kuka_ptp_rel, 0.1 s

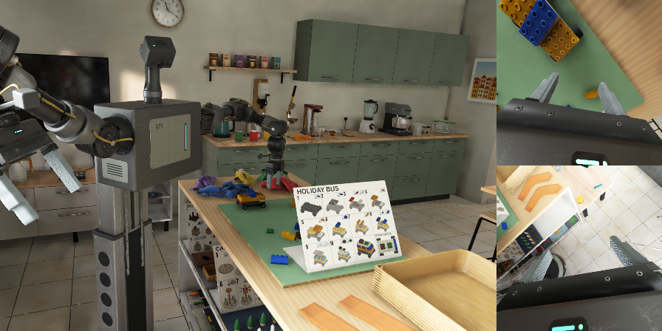R joints -6 122 1 67 -64 54 68, 456 -672 490, 49 27 -83, 40 -91 -6, 110. L joints 76 102 -93 104 -73 -1 84, 245 658 128, 0 0 -100, 13 99 0, 75. Torso joints 838. Base. Camera 975 -1013 702, -45 85 -26, 88 48 5

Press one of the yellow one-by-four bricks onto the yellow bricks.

L: PTP_REL {A1 -0.02, A2 -1.85, A3 0.58, A4 -3.27, A5 -0.63, A6 0.46, A7 2.88}
